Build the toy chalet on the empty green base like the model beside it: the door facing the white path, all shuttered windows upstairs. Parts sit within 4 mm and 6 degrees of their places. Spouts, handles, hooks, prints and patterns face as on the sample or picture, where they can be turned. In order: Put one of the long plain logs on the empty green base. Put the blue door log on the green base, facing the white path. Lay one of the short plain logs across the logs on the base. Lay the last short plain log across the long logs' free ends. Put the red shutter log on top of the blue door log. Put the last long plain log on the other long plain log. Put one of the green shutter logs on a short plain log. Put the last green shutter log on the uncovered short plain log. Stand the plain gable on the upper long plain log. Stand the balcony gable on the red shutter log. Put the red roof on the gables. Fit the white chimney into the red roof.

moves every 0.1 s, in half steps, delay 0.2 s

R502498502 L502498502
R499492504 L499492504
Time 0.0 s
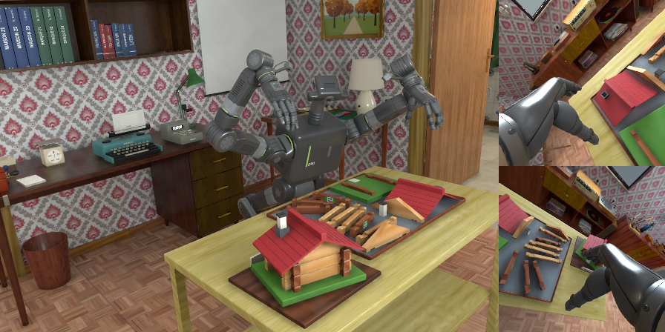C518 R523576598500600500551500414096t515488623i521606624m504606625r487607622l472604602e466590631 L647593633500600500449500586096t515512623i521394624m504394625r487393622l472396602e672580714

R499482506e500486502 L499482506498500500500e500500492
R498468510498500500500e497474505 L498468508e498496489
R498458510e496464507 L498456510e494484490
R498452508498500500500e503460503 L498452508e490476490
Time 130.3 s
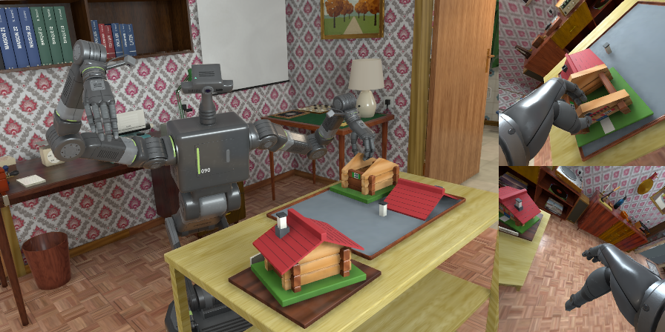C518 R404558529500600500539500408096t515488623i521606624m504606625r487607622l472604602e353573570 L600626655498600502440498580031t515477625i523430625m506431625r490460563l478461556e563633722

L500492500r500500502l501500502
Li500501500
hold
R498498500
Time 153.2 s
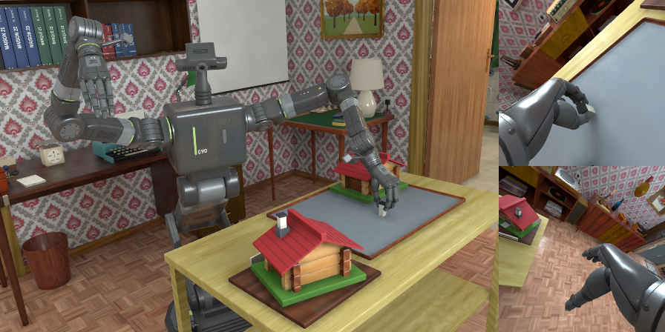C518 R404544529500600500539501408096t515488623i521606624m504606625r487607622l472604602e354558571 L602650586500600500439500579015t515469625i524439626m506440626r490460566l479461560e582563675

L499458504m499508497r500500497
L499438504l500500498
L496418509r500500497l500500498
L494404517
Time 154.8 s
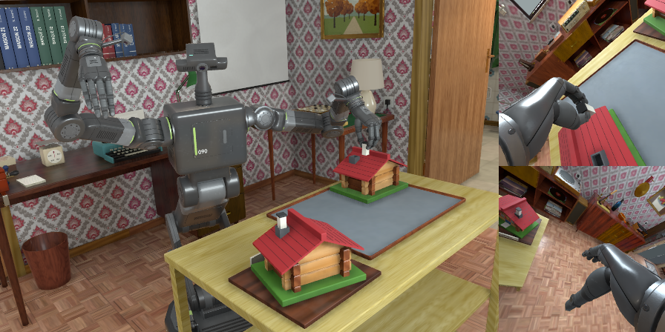C518 R404544529500600501539501408096t515488623i521606624m504606625r487607622l472604602e354558571 L595606623500600499442501581013t515468625i523439625m506440626r490457556l478459551e578608703

L488512571e468528540
L493514548e475520531
L496512526502500500500e481514520
hold
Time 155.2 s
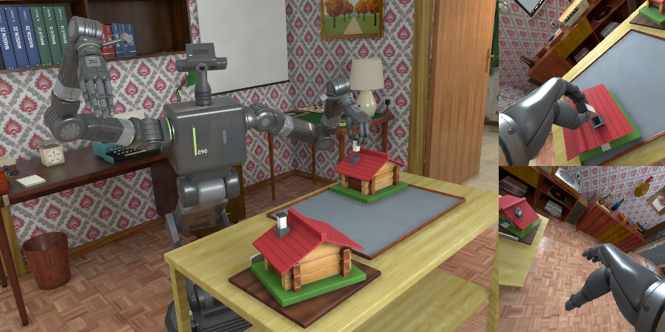C518 R404543529500600500539500408096t515488623i521606624m504606625r487607622l472604602e354558571 L591608642500600499442501581013t515468625i523439625m506440626r490457556l478459551e570620711

L500500502502500500500
hold
hold
hold
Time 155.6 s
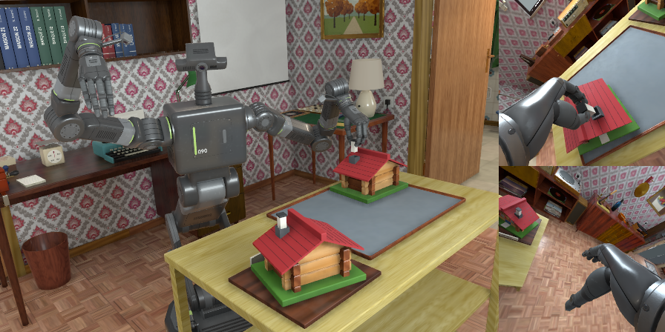C518 R404543529500600500539500408096t515488623i521606624m504606625r487607622l472604602e354558571 L591610645500600500442500582013t515468625i523439625m506440626r490457556l478459551e568621713

hold
L500498498
hold
hold
hold
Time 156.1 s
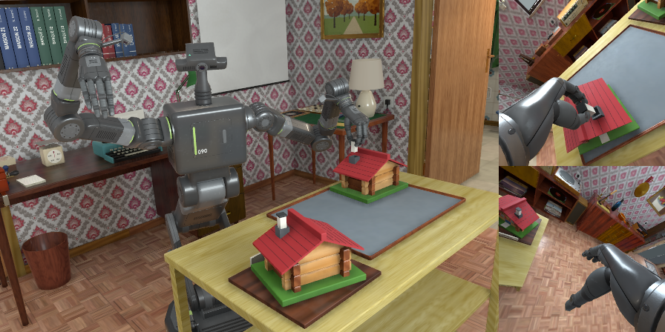C518 R404543529500600500539500408096t515488623i521606624m504606625r487607622l472604602e354558571 L591610645500600500442500581013t515468625i523439625m506440626r490457556l478459551e568621713

L498502498500502498500
L498504498500508498500e496502509
L498508498499510496500e491502514
L498508500498508498500e490500516
L498510500500504498500e491500514
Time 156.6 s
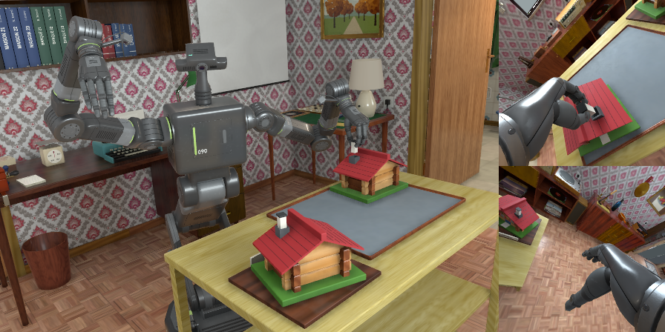C518 R404544529500600500539500408096t515488623i521606624m504606625r487607622l472604602e354558571 L591610645501600500445500583013t515468625i523439625m506440626r490457556l478459551e567621714

L500512500e492504510
L500510498e494502509
L498512500e492506508
L498510500e492504508
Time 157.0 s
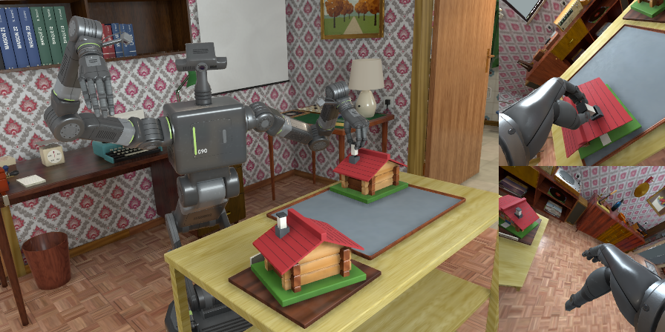C518 R404543529500600500539500408096t515488623i521606624m504606625r487607622l472604602e354558571 L591613645502600500447501585013t515468625i523439625m506440626r490457556l478459551e566621716

L500510500e492504508
L500510500e494502509
L500510498e494504509
L500510498t500488497i500506499e492506508
